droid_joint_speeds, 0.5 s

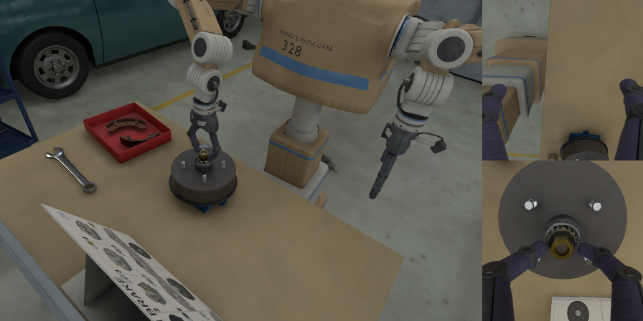R joints 106 6 -124 84 -60 18 84, 426 -139 162, 0 0 -100, 10 100 0, 34, tips 0 -26 146, 0 25 147. L joints 128 49 -121 129 -73 18 -9, 311 312 257, 0 -2 -100, 100 8 0, 126, tips 0 75 146, 0 -74 146. Torso joints 576. Base. Camera 975 299 744, -66 -37 -65, -55 83 8

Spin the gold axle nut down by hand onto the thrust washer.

[0.04, -0.02, -0.07, 0.03, 0.08, 0.03, -1.98, 0.72, 0.000, 0.000, 0.000, 0.000, 0.000, 0.000, 0.00, 0.00, 0.00, 0.00, 0.00, 0.00, 0.00, 0.00, 0.000, 0.000, 0.000, 0.000, 0.000, 0.000, -0.001, 0.000, 0.000, 0.000]
